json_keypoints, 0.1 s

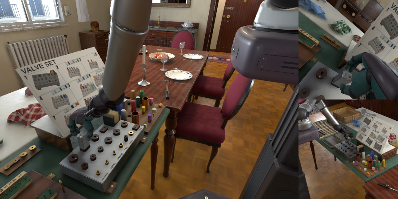R 596 196 135, 13 2 -99, 99 -1 13, 41, tips 15 19 124, 23 74 126, 6 74 125, -10 41 61, -22 40 55. Base. Camera 183 541 558, 34 -81 -49, -92 -40 2
{"arm": {"points": [580.5, 193.7, 254.0, 565.9, 195.8, 131.1, 626.1, 195.4, 139.0], "thumb": [15.1, 18.6, 123.9], "index": [23.2, 74.2, 125.5], "middle": [6.2, 74.4, 125.0], "ring": [-10.0, 41.3, 60.7], "little": [-22.0, 39.8, 54.7]}, "base": [0.0, 0.0, 0.000]}

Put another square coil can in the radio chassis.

{"arm": {"points": [580.7, 188.2, 270.0, 566.6, 190.1, 147.2, 625.7, 189.8, 154.9], "thumb": [15.1, 19.6, 124.9], "index": [24.0, 73.6, 125.3], "middle": [6.3, 73.7, 124.7], "ring": [-10.0, 40.3, 65.7], "little": [-21.7, 40.6, 57.7]}}
